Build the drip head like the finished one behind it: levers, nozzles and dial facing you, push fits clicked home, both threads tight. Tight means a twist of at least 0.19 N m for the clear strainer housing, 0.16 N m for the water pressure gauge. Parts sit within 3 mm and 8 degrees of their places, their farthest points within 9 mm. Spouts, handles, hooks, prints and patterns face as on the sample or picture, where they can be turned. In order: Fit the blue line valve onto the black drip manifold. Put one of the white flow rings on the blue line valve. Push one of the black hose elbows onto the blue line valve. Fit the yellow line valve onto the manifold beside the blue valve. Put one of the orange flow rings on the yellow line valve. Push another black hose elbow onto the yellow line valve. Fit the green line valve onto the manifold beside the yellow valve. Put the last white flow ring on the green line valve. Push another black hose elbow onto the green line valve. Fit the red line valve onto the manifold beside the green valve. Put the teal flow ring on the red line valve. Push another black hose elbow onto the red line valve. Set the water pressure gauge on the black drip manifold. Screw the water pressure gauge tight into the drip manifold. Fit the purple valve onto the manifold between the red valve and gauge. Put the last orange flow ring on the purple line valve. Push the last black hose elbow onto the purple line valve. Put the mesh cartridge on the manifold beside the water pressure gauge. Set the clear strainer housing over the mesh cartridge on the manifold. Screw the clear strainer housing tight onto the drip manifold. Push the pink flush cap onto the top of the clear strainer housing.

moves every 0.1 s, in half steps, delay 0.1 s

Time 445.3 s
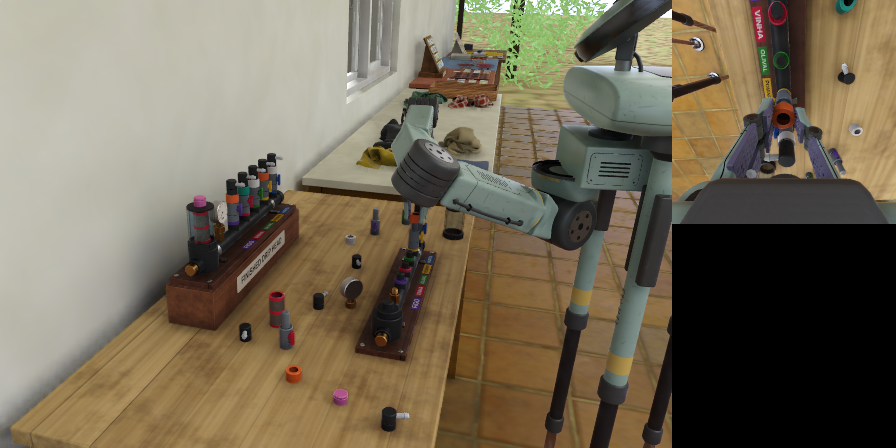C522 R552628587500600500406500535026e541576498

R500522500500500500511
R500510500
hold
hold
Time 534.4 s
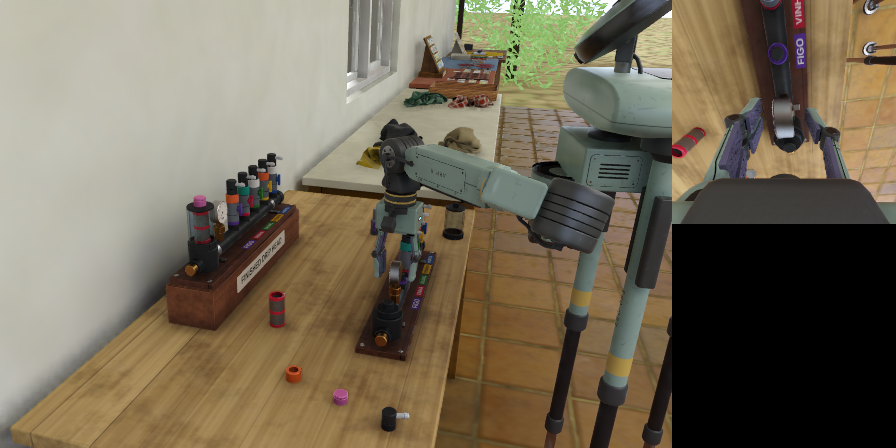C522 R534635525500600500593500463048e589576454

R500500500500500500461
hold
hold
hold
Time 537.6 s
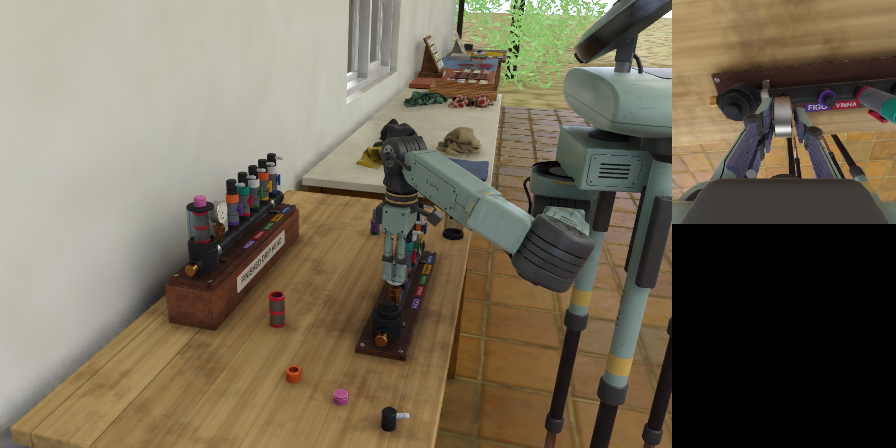C522 R534635526499600500537500593034e583591451

hold
hold
hold
hold
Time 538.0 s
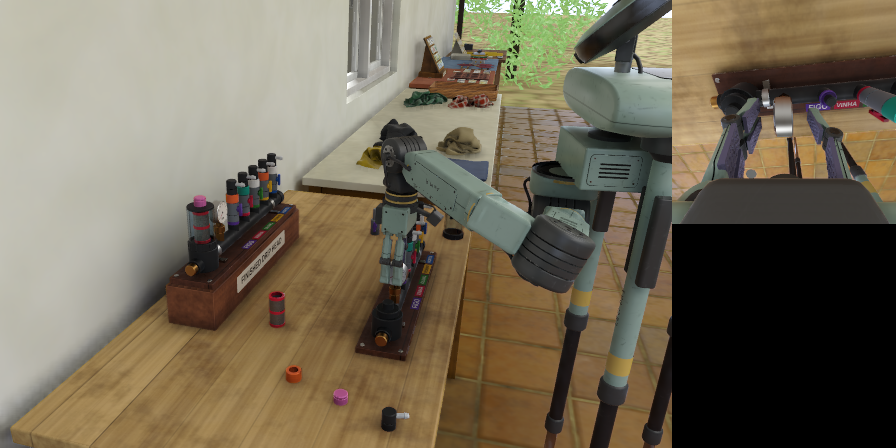C522 R534635525499600500537500593061e583592451

R501500502500498500500
R501500502500488500500
R500500500499470498500
R499500498499436498500
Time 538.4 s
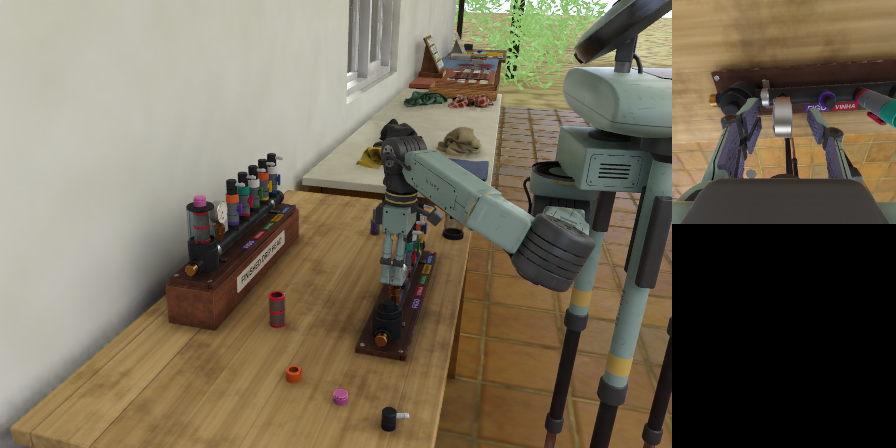C522 R534635526500600500528500596061e584590451

R500500500500404500500
R500500500501388502500
R500500500500384500500e524442509
R500500500500384500500
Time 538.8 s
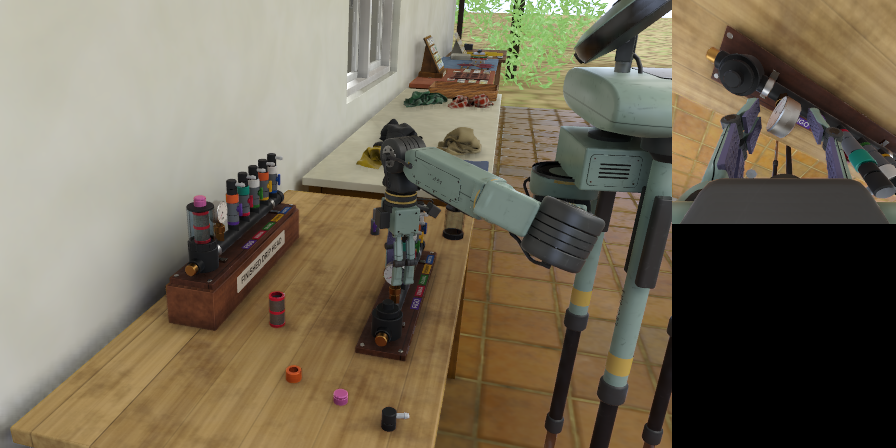C522 R534635526500600500456500590061e587581453

R500498500500382500500e511472507
R502498499500386500500e504496501
R499500498500386500500e499506498
R499500498500384500500e497508499
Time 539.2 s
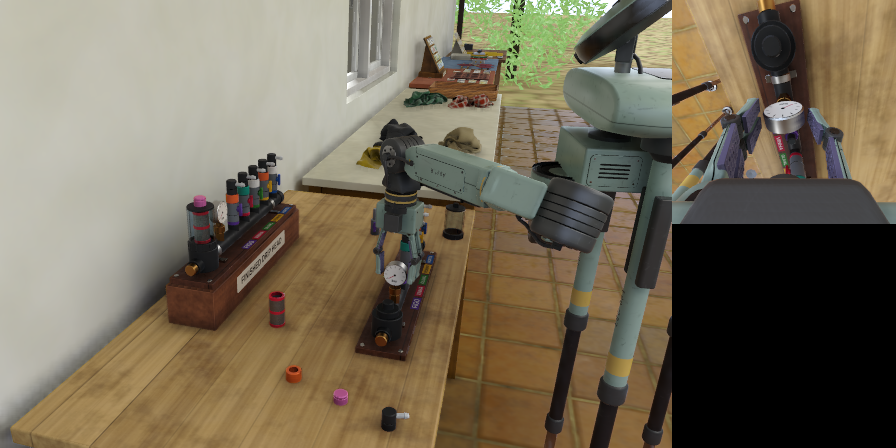C522 R534635525500600500404500527061e589577454

R500500500500384500500e500500500
R500500500500382500500e497506499
R500500500500384500500e503492503
R500500500500382500500e501498502
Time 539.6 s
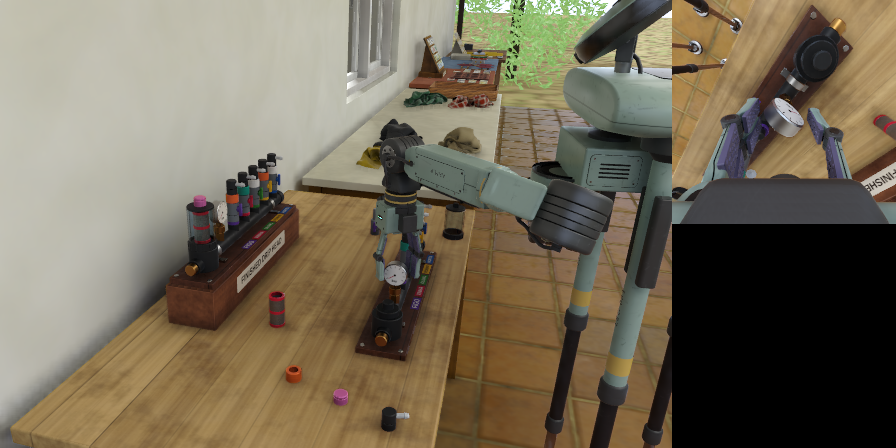C522 R535635525500600500410500456061e589577453

R500500500500382500500e501498502
R500500500500384500500e497506499
R500500500500382500500e498504501
R500500500500386500500e501498502
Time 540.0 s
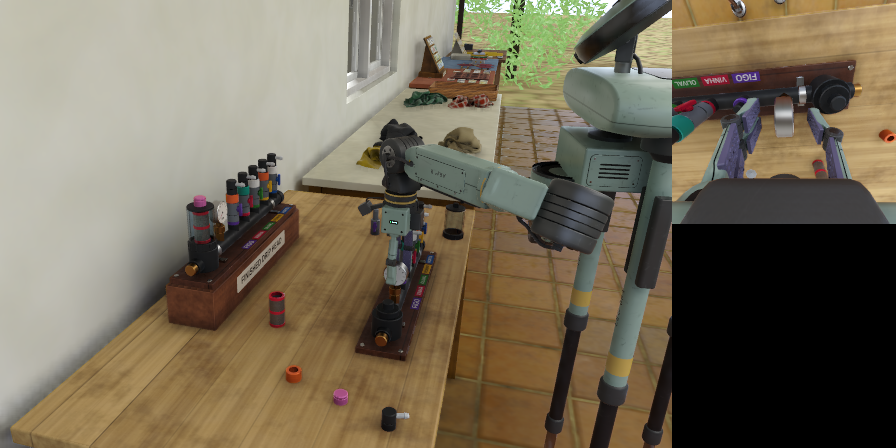C522 R534635525500600500473500404061e589577453

R500500500500384500500e498504501
R500500500499384498500e501492502
R500500500500386500500e500500500
R500500500500386500500e503496501
